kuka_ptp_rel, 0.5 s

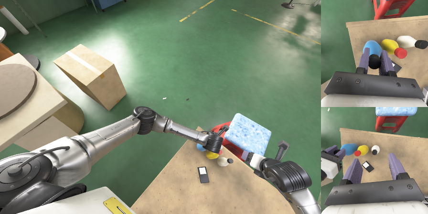R joints 34 56 -47 120 -133 82 45, 474 -290 299, 37 4 -93, 11 -99 0, 64. L joints 51 1 -85 79 31 -72 -125, 490 -130 177, 36 -17 -92, -43 -90 0, 25. Torso joints 503. Base. Camera 213 35 883, 38 25 -89, 55 -83 0

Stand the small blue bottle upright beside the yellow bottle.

L: PTP_REL {A1 -0.52, A2 -0.18, A3 -0.38, A4 -0.91, A5 -0.44, A6 0.94, A7 -0.02}
L: GRIP(63.7)
